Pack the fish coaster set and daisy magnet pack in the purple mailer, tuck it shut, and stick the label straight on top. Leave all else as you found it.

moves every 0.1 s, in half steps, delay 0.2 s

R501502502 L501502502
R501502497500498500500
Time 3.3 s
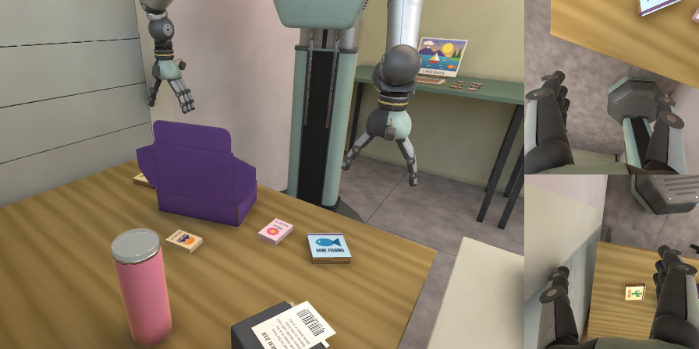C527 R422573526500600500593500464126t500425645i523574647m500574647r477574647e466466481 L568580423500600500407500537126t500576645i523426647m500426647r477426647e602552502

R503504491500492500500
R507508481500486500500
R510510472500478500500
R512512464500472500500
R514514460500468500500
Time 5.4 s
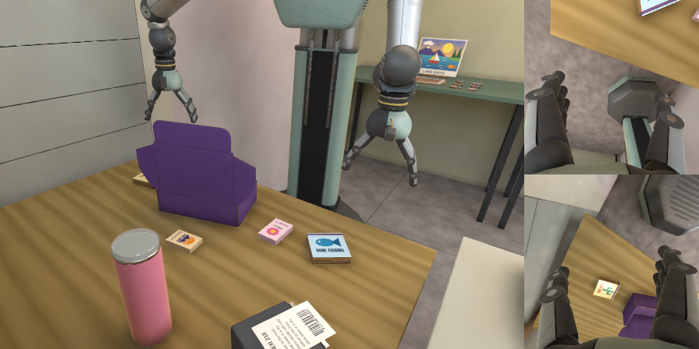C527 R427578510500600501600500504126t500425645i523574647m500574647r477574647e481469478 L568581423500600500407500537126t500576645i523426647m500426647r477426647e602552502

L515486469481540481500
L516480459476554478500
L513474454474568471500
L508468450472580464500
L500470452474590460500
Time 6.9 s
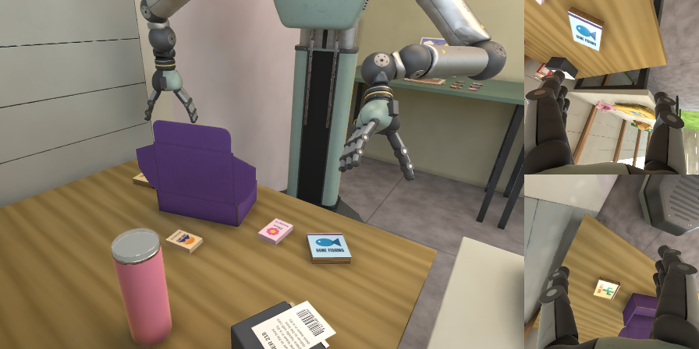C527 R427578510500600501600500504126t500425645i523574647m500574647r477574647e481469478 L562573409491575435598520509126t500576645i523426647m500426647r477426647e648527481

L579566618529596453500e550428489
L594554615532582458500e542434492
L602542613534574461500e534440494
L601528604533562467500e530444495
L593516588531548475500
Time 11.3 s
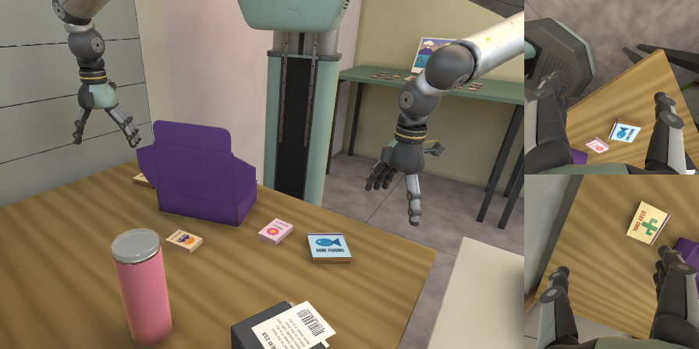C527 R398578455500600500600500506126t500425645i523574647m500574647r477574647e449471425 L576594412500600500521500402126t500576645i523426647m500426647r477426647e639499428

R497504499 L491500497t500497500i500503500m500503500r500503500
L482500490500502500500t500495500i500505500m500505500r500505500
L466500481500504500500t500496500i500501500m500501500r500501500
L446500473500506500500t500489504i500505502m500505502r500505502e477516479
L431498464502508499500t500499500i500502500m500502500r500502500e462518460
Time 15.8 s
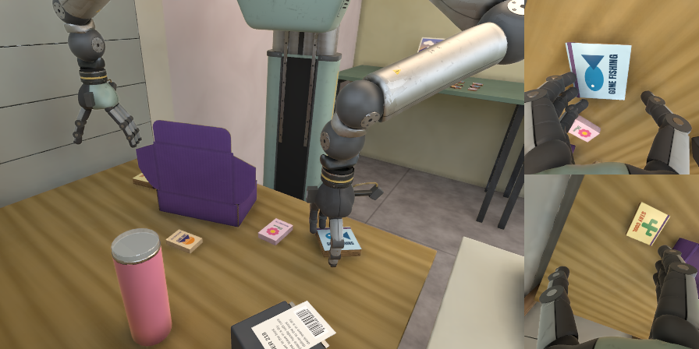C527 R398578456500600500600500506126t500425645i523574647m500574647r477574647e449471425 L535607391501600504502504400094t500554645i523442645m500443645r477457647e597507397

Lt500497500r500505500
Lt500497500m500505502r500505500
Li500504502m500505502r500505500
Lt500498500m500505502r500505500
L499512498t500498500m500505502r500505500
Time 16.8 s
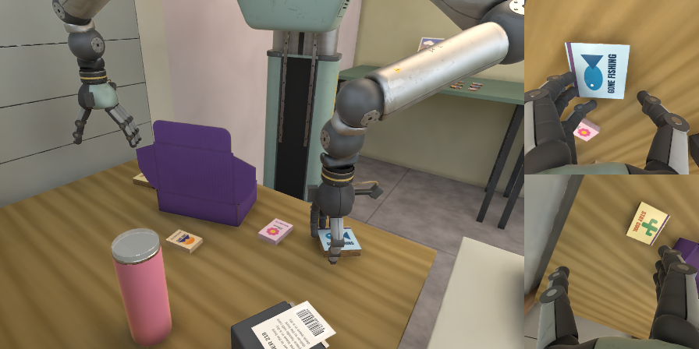C527 R398578456500600500600500506126t500425645i523574647m500574647r477574647e449471425 L535606391500600502503502400089t500548645i523441646m500442646r477472647e598507398

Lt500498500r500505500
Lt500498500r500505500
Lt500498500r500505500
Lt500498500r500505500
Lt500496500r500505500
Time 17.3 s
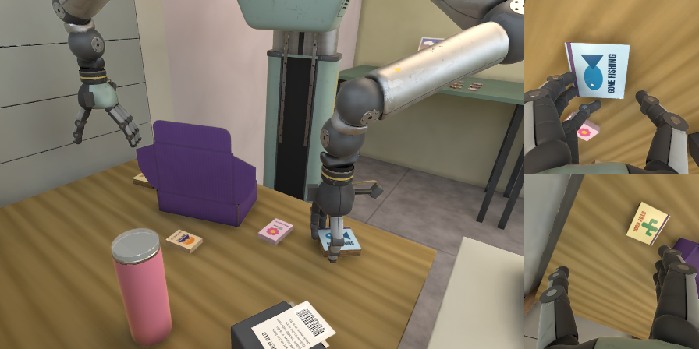C527 R398578456500600500600500506126t500425645i523574647m500574647r477574647e449471425 L535606391500600502503502400087t500546645i523441646m500441646r477479647e598507398

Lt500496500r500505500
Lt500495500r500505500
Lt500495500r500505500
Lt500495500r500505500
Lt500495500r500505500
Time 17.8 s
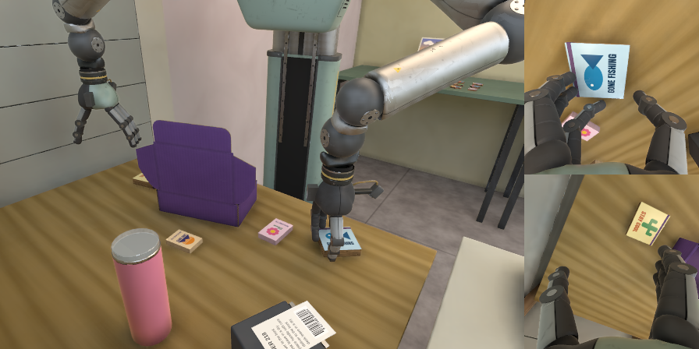C527 R398578456500600500600500506126t500425645i523574647m500574647r477574647e449471425 L535606391500600502503502400082t500541645i523441646m500441646r477486647e598507398

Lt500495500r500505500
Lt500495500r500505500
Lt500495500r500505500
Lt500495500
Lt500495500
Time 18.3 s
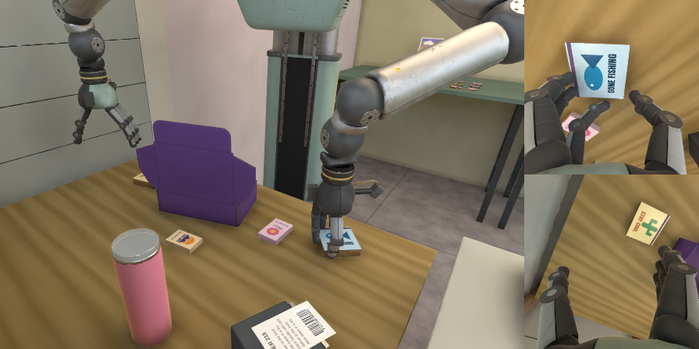C527 R398578456500600500600500506126t500425645i523574647m500574647r477574647e449471425 L535606391500600502503502400075t500534645i523441646m500441646r477493647e598507398

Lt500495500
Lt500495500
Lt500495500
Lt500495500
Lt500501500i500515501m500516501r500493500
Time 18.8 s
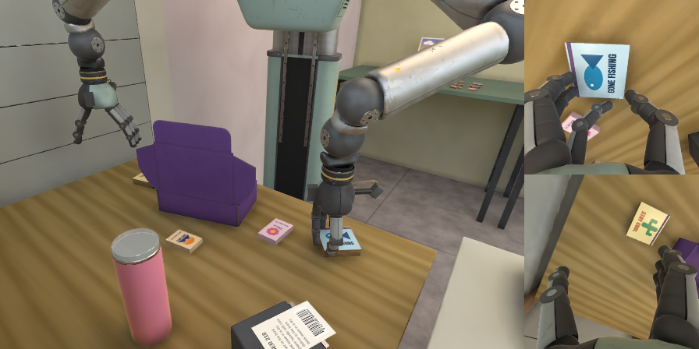C527 R398578456500600500600500506126t500425645i523574647m500574647r477574647e449471425 L535606391500600502503502400068t500527645i523441646m500441646r477496647e598507398

L498502497t500514500i500528500m500528501r500467500
L498494497t500520499i500528499m500527500
L504484499t500522498i500520499m500519499r500476500
L510476508t500520497i500506499m500506499r500480499
L517474515500496500500t500512499i500488501m500487501r500483499
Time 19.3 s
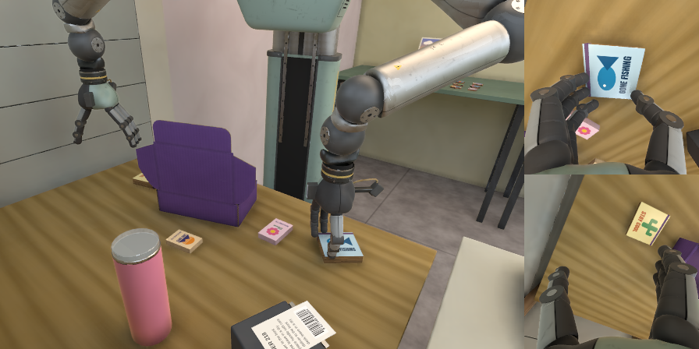C527 R398578456500600500600500506126t500425645i523574647m500574647r477574647e449471425 L535605390500600501503501400060t500541645i523464646m500464647r477469647e598506398

L520482520500494500500t500507500i500480501m500480501r500484499
L520488520t500505501i500479500m500479500r500486499
L518494517500498500500t500507501i500483500m500483499r500488500
L510498508t500510501i500486500m500486500r500488500
Lt500510501i500490500m500490500r500491500
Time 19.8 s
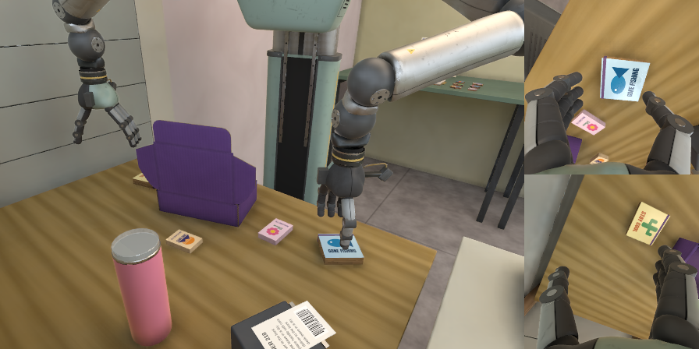C527 R398578456500600500600500506126t500425645i523574647m500574647r477574647e449471425 L541599395500600500505500400094t500558644i523447647m500447647r477445646e605503399

L497502499
Lt500502500
hold
hold
hold
L499504498
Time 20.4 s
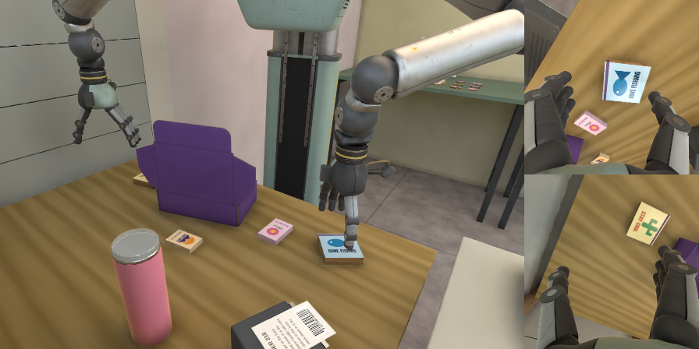C527 R398578456500600500600500506126t500425645i523574647m500574647r477574647e449471425 L542599396500600500506500400115t500567645i523435647m500434647r477435647e607503400

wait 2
L499508491t500498500r500501500
L498514482499502498500t500495500i500504500m500504500r500504500
L497524473500504500500t500495500r500505500
L498532471500504500500i500504500m500504500r500505500
L499536479i500504500m500504500r500505500
L499536491500502500500t500499500i500504500m500504500r500505500
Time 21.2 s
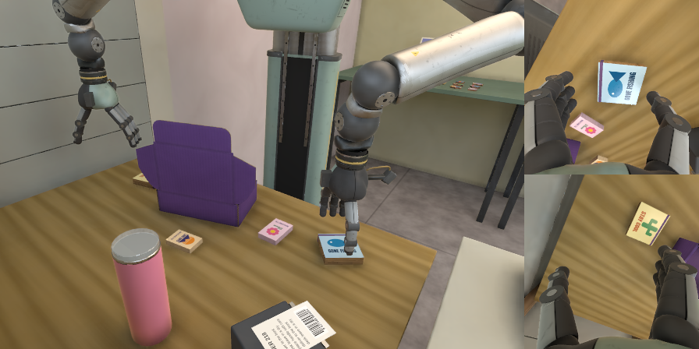C527 R398578456500600500600500506126t500425645i523574647m500574647r477574647e449471425 L542602392500600500504500400107t500562645i523438647m500438647r477439647e605504399

L499530498t500498500i500504500m500504500r500505500
L499524498t500497500i500504500m500504500r500505500
L499516498t500497500i500504500m500504500r500505500
Lt500497500i500504500m500504500r500505500
L497504499t500497500i500505500m500504500r500505500
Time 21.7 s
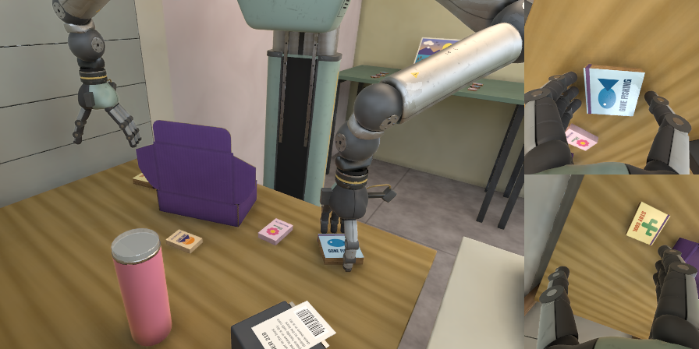C527 R398578456500600500600500506126t500425645i523574647m500574647r477574647e449471425 L542609390500600500503500400099t500560645i523443647m500443647r477445646e604506400

Lt500496500i500505500m500505500r500505500
Lt500496500i500505500m500505500r500505500
Lt500496500i500505500m500505500r500505500
Lt500496500i500505500m500505500r500505500
Lt500496500i500505500m500505500r500505500
Lt500495500i500505500m500505500r500505500
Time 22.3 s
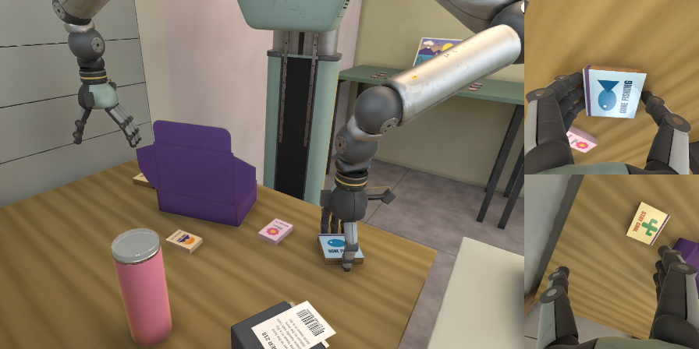C527 R398578456500600500600500506126t500425645i523574647m500574647r477574647e449471425 L542609390500600500503500400085t500554645i523452647m500452647r477455646e604507400

Lt500495500i500505500m500505500r500505500
Lt500500499i500505500m500505500r500500501
Li500499500m500505500
L499500498t500495500i500501500m500501500r500502500
L499488498t500488500i500503500m500502500r500505499
L494472499t500483500i500507500m500505500r500507499
L487460506502494499500m500507499r500508499
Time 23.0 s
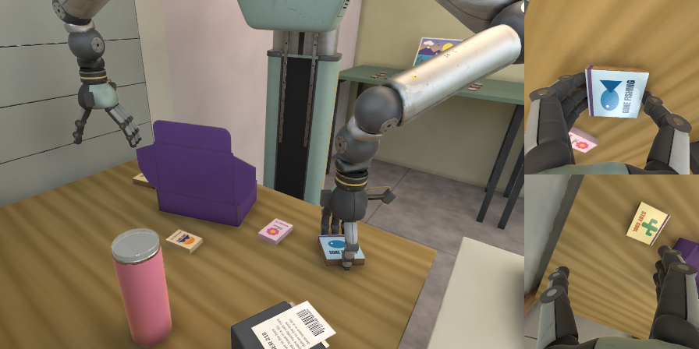C527 R398578456500600500600500506126t500425645i523574647m500574647r477574647e449471425 L542609390500600500503500400076t500552645i523457647m500458647r477458647e604506400

L477456515502488499500t500484499i500509499m500508499r500509499
L458474534499478498500e496492493
L442494550499468498500e475500488
L434494560502462499500e461488477
L432482561502462499500e450472468
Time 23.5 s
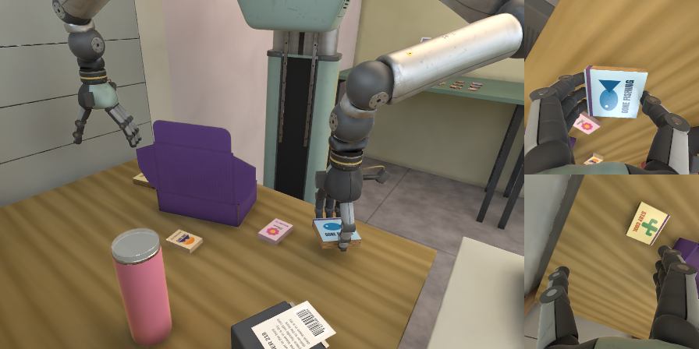C527 R398578456500600500600500506126t500425645i523574647m500574647r477574647e449471425 L536600396500600499515499401074t500550645i523457647m500458647r477458647e599505397

L433474563502462499500e442462466
L433470565502462499500e432456465
L433470563500462500500e425452470
L429470563500462500500e412448474
L427474557502462499500e403442482
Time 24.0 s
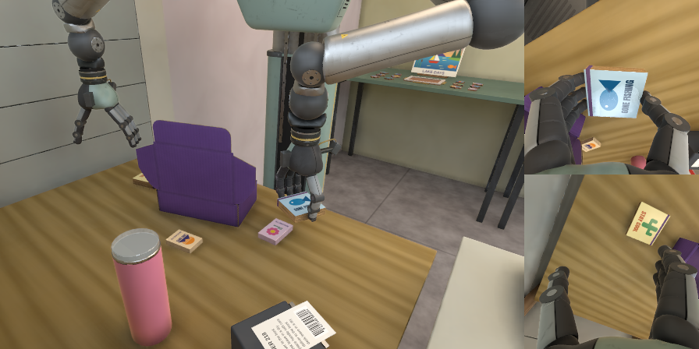C527 R398578456500600500600500506126t500425645i523574647m500574647r477574647e449471425 L520594411500600500545500411074t500550645i523457647m500458647r477458647e581499390

L425478549501462497500e404450491
L420482542501462497500e410460501
L417488537500462500500e420472509
L410494527500462500500e424478516
L406498521500462500500e425476520
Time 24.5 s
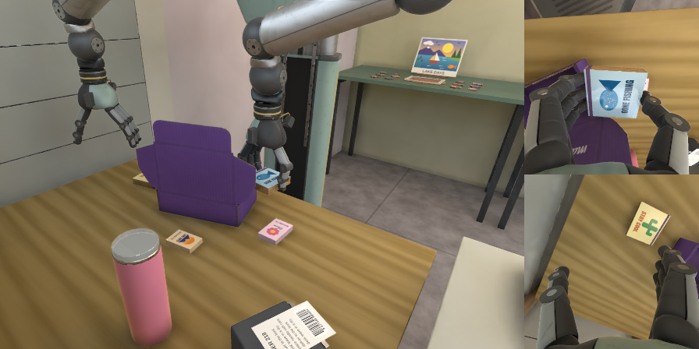C527 R398578456500600500600500506126t500425645i523574647m500574647r477574647e449471425 L498587428501600500576499435074t500550645i523457647m500458647r477458647e546487388

L404502517500464500500e434486524
L407510515500466500500
L428532511500474500500
L456552505500484500500
L479560501501492502500
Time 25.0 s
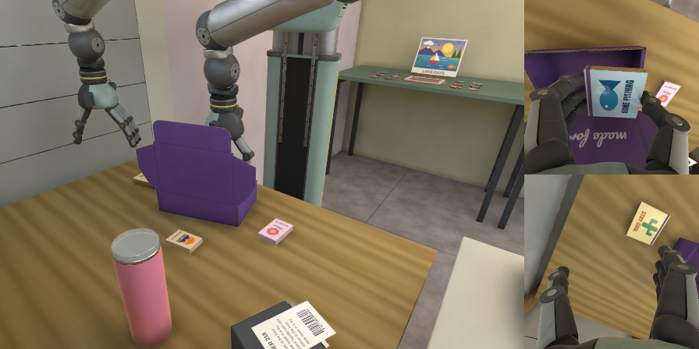C527 R398578456500600500600500506126t500425645i523574647m500574647r477574647e449471425 L474587434501600500593499464074t500550645i523457647m500458647r477458647e525488398

L493560500
L497560499
L497558499
L499546498
L499534498
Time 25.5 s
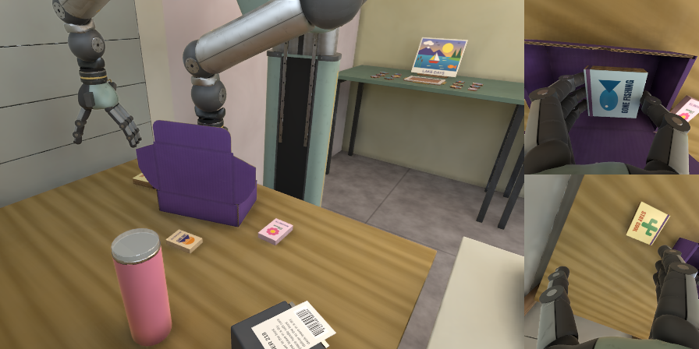C527 R398578456500600500600500506126t500425645i523574647m500574647r477574647e449471425 L470601434500600501595500469074t500550645i523457647m500458647r477458647e523497402

L499526498
L496520498
L496514498
L497508499
L497508499499500498500
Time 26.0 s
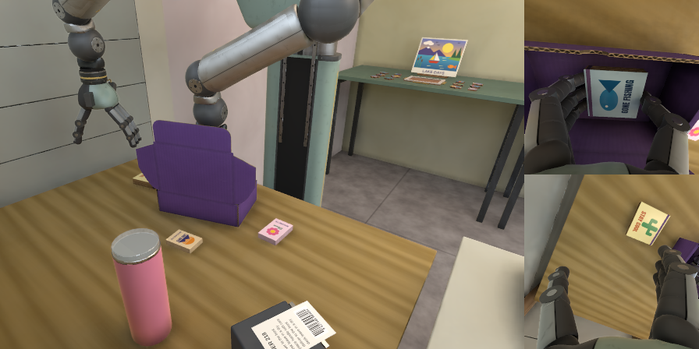C527 R398578456500600500600500506126t500425645i523574647m500574647r477574647e449471425 L470609434500600501595500469074t500550645i523458646m500458646r477459646e523502404

hold
L496504498500500500500
hold
L497504499
hold
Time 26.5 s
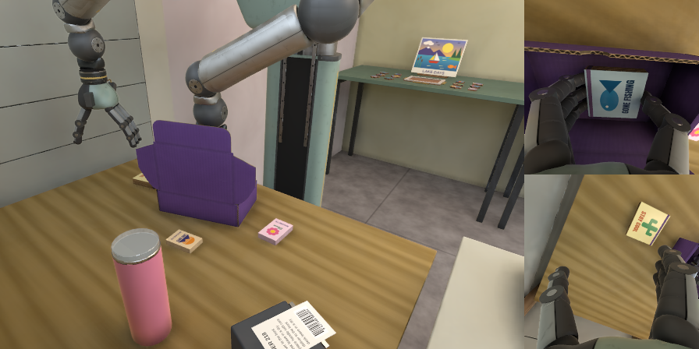C527 R398578456500600500600500506126t500425645i523574647m500574647r477574647e449471425 L470609434499600500595501469074t500550645i523458646m500458646r477459646e523502404

Rt500501500i500499500m500499500r500499500 L497504499t500486500i500506500m500506500r500506500
R496504498500494500500t500504500i500496500m500496500r500496500 Lt500494500i500503500m500502500r500503500
R496504498500484500500t500507500i500493500m500493500r500493500e519478497 Lt500501500i500500499m500499500r500500499
R499504498500474500500t500510500i500491500m500491500r500491500e511464498 Li500499500r500499500
R499504498500466500500t500510500i500490500m500490500r500490500 Lt500501500
R497504499502456499500t500509500i500489500m500489500r500489500 Li500499500m500499500r500499500
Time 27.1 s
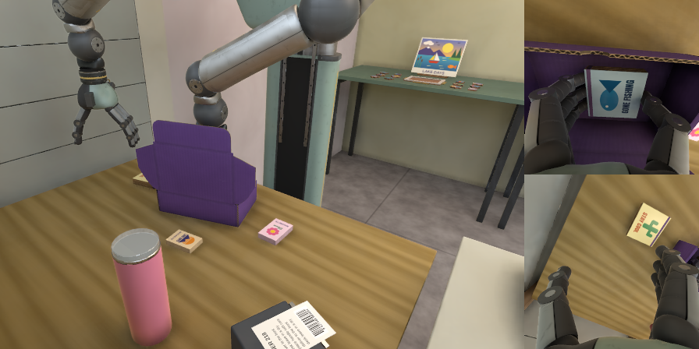C527 R398578456500600500599500514120t500430645i523568647m500568647r477568647e448469425 L470609434500600500595501469077t500552645i523457646m500457646r477458646e523502404

R497506499502448499500t500507499i500490499m500490499r500490499 Lt500502500i500498500m500497500r500498500
R498504497499442498500t500506499i500491499m500491499r500491499 L497492499t500506500i500493500m500493500r500493500
R498504497499442498500t500506500i500496500m500496500r500496500 L497478499499500498500t500508500i500490500m500489500r500489500
R497504499500442500500t500507500i500497500m500497500r500497500e515472497 L496454498t500509500i500488500m500488500r500487500
R497506499500442500500t500503501i500495501m500495501r500495501 L498430497t500508500i500490500m500490500r500489500
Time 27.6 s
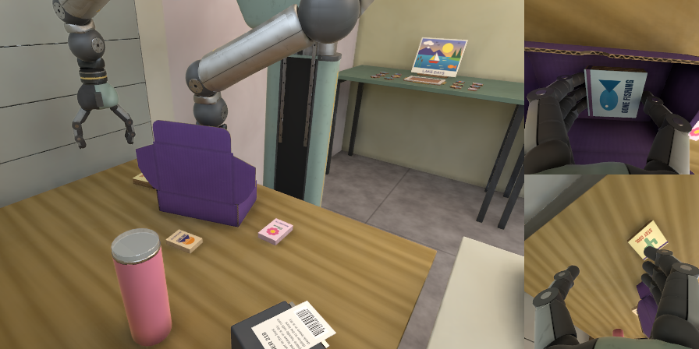C527 R398578456500600500582500557092t500442645i523552646m500552646r477552646e449471425 L470607434500600500595500469085t500555645i523452646m500452647r477453646e523500403

R496504498500442500500t500498499i500499500m500499500r500499500e519478497 L507424496502506499500t500504500
R499504498502442499500t500500499 L517436494502516499500t500501500m500497500
R498504497502442499500t500503500i500500499m500500499r500500499 L528462491502528499500t500499500
R499504498499440498500t500515500i500493500m500493500r500493500e524490496 L534488490500536500500m500499500
R496504498499442498500t500503500i500501500m500501500r500501500e511472498 L538504489500538500500
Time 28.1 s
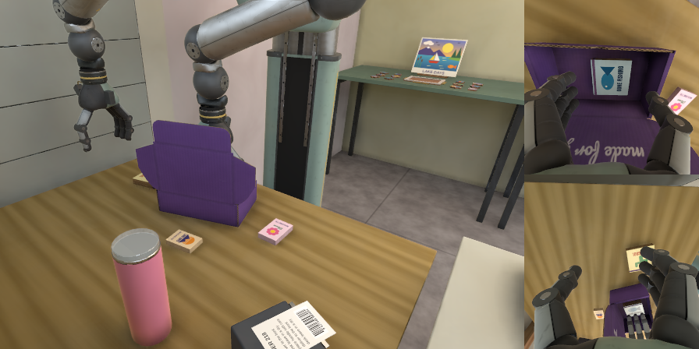C527 R398578456500600501546500589088t500444645i523550647m500550647r477550647e449469425 L473591434500600500593500464104t500562645i523441647m500441647r477441647e526491398

R496504498500444500500i500502500m500502500r500502500 L538506489501538502500
R497504499500442500500 L541508490503538501500
R499504498500442500500 L541506490502538499500
R498504497500442500500e528494499 L540506488500538500500
R497506499501442497500e518480495 L537506488501540502500
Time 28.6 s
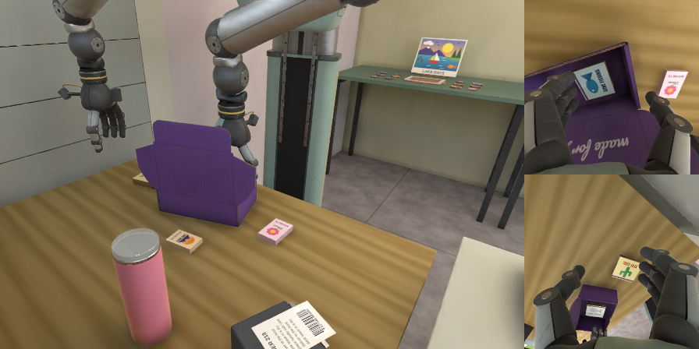C527 R398578456500600500492500600082t500449645i523549646m500549646r477549646e449470425 L484589431499600501575501434104t500562645i523441647m500440647r477440647e534487392

R497506499501442497500e511468498 L535504484501540502500e547472477
R497504499500440500500 L534504483500538500500
R496502498500442500500 L530502480500538500500
R499504498500442500500e526492500 L528502477501538502500
R498504497500442500500 L524502475501538502500
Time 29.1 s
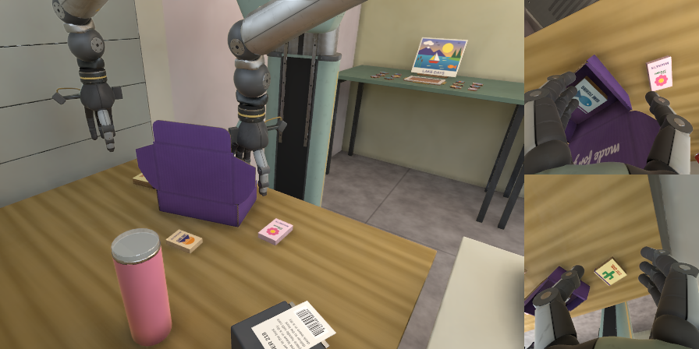C527 R398578456500600500441500581083t500449645i523550646m500550646r477550646e448469425 L494589428499600501546502411104t500562645i523441647m500440647r477440647e543482388

R497506499502442499500e517474496 L521502474501538502500
R497506499501442497500 L519500471499538503500
R496504498499442498500e519482497 L519500471498540501500
R499504498500442500500 L517500472500538500500
R497504499500442500500 L518502469501538502500
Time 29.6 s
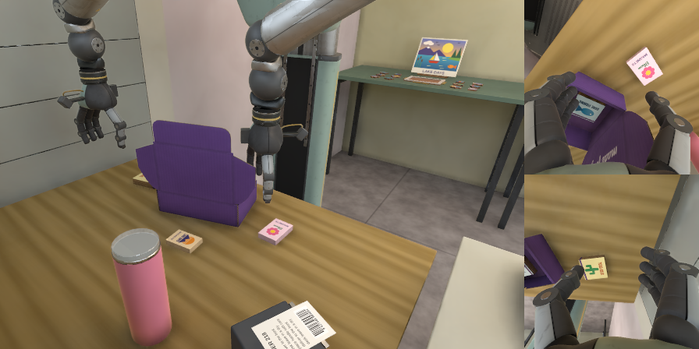C527 R398578456500600500406500533084t500449645i523550646m500550646r477550646e448470425 L502589420497600502507502400104t500562645i523441647m500440647r477440647e552477385

R496504498500442500500e521482499 L515506469499538503500
R498504497502442499500e514468496 L513508468499538503500
R497504499501442497500 L513512468498540501500e553500494
R497504499499444498500 L508514468498540501500
R499504498500448500500 L508518468499538503500
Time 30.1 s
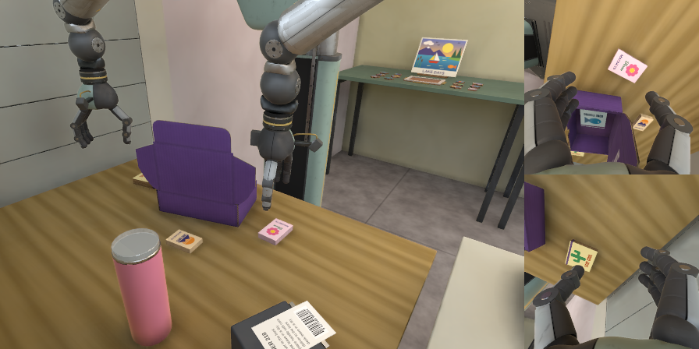C527 R398578455500600501402500478084t500449645i523550646m500550646r477550646e448469425 L507589412496600503471502404104t500562645i523441647m500440647r477440647e559474383

R498504497500456500500 L506518470499534503500e541496497
R496506498500466500500 L505516475500526500500e539504498
R496506498500476500500 L502512484500518500500e539504498
R497504499502488499500 L499508491500510500500
hold
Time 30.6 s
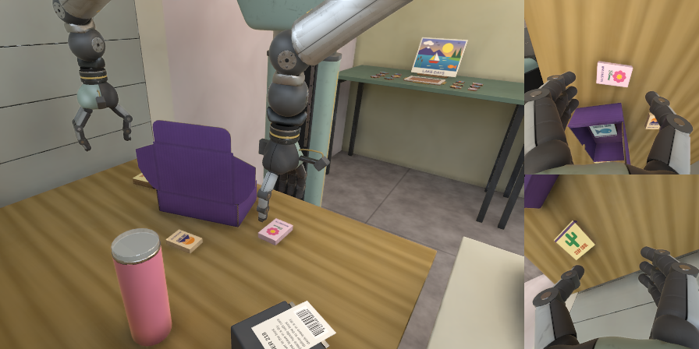C527 R398578456500600500419500441084t500449645i523550646m500550646r477550646e450472425 L509593405496600503443500418104t500562645i523441647m500440647r477440647e564477383

hold
hold
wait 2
R495506496
R494508494
hold
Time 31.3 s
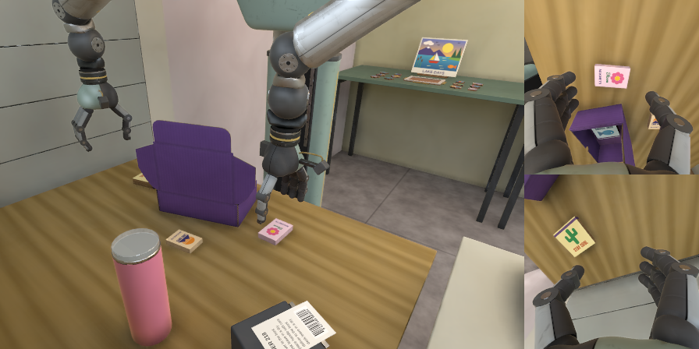C527 R398578455500600501421500438084t500449645i523550646m500550646r477550646e449472425 L509593405496600503441500419104t500562645i523441647m500440647r477440647e564477383

hold
hold
L497514499t500496500i500504500m500503500r500504500
L497528499t500495500i500505500m500505500r500505500
L497544499t500495500i500505500r500505500
L496556501i500505500m500505500r500505500
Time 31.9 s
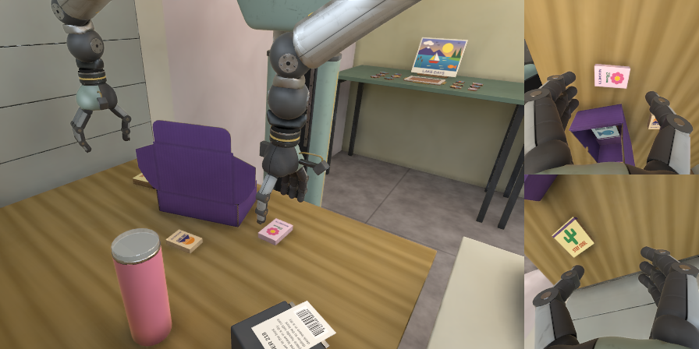C527 R398578455500600501421500438084t500449645i523550646m500550646r477550646e449472425 L509595405496600503441500419101t500560645i523442647m500442647r477442646e563479384

L496558501t500498500i500505500m500505500r500505500e520538506
L497548499498500501500t500498500i500505500m500505500r500505500e529540508
L499538498t500497500i500505500m500505500r500505500e529526505
L499528498t500496500i500505500m500505500r500506500e525514502
L497516499t500495500i500505500m500505500r500505500e521500499
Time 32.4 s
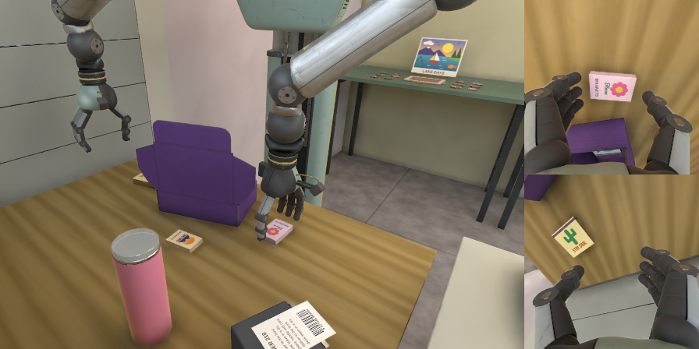C527 R398578455500600501421501438084t500449645i523550646m500550646r477550646e449472425 L509606405496600503441500419090t500556645i523449646m500448647r477449646e563489385

Lt500495500i500505500m500505500r500505500e519492497
Lt500495500i500506500m500505500r500505500
Lt500495500m500505500r500505500
Lt500495500i500505500m500505500r500505500
Lt500496500i500505500m500505500r500505500
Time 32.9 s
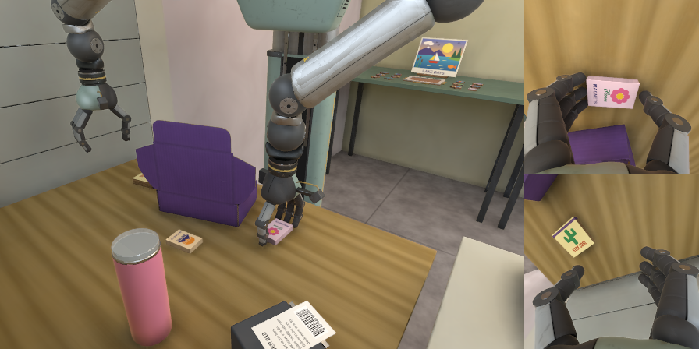C527 R398578455500600501421500438084t500449645i523550646m500550646r477550646e449472425 L509610405496600503441500419078t500551645i523455646m500456647r477456646e563491386

Lt500501500i500505500m500505500r500505500
Lt500501500i500505500m500499500r500499500
Li500505500m500499500r500499500
Li500505500
Lt500495500i500501500m500502500r500502500
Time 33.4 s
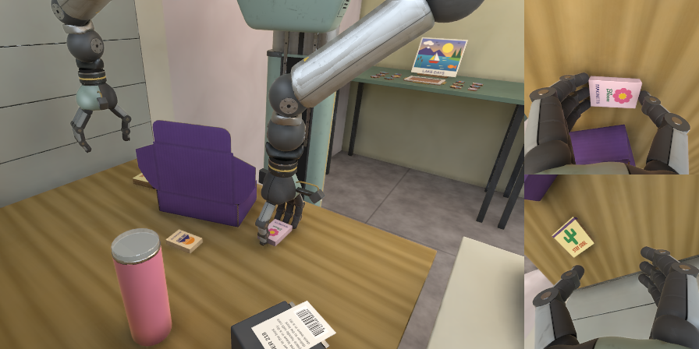C527 R398578455500600501421500438084t500449645i523550646m500550646r477550646e449472425 L509610405496600503441500419072t500549645i523460646m500460647r477460647e563491386

R499498498 L497498499t500491500i500503500m500504500r500504500
R499488498e519464497 L497488499t500487500i500505500m500506500r500506500e524476496
R496476498e519450497 L498476497t500487500i500507500r500506500e522462497
R496466498e521444499 L498464497m500507499r500507499e522452497
R497460499e525442498 L498458501i500508499e524448496
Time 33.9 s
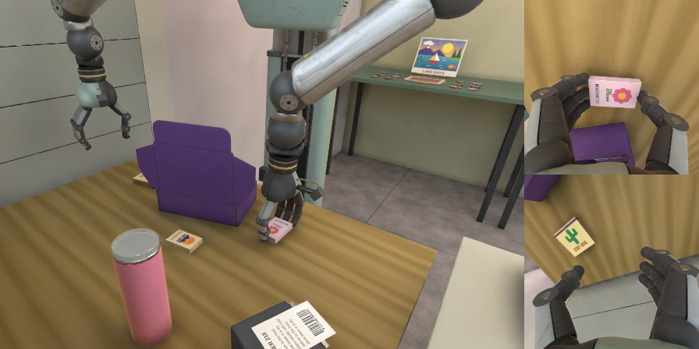C527 R398574455500600501421500438084t500449645i523550646m500550646r477550646e449467425 L509606405496600503441500419069t500547645i523460646m500460647r477461647e563488386

R499450498e527436497 L497448499e524440494
R499454498e527438497 L498454497t500488499e524444494
R497464499e525446498 L499462498e524452496
R497468499e524448496 L499466498e524454496
R496470498e525450498 L496468498e522454497
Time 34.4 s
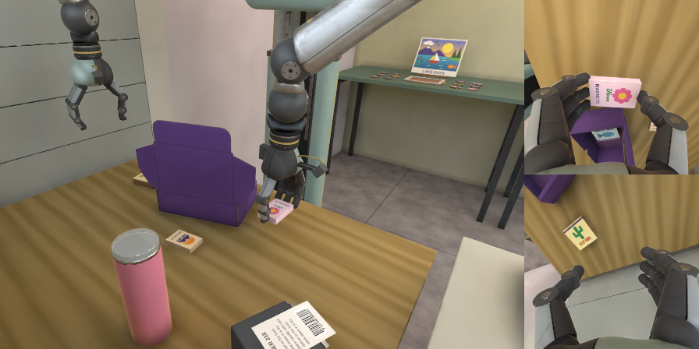C527 R398562455500600501421500438084t500449645i523550646m500550646r477550646e449455425 L509593406496600503441500419068t500547645i523461646m500461647r477461646e563476386

R496468498e525448498 L497468499e522452497
R496462498e525442498 L499460498e524448496
R499464498e525444498 L499462498e524450496
R499462498e527444497 L496462498e524450496
R496464498e527444497 L496464498e524450496
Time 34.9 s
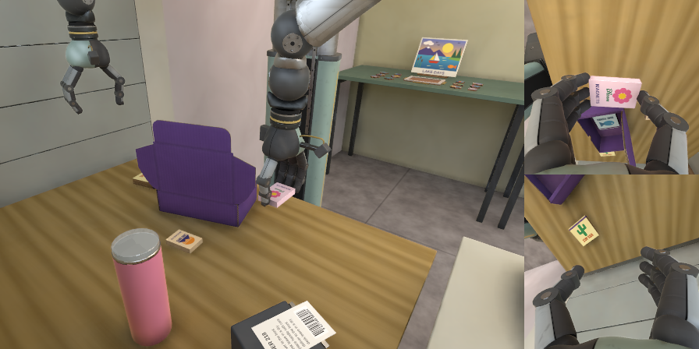C527 R398551455500600501421500438084t500449645i523550646m500550646r477550646e449445425 L509582406496600503441500419068t500547645i523461646m500461647r477461646e563465386

R496466498e525446498 L498464497e524450496
R496464498e527444497 L499462498e524450496
R499464498e527446497 L497464499e524450496
R499464498e527444497 L497464499e524450496
R496468498e527446497 L499466498e524452496
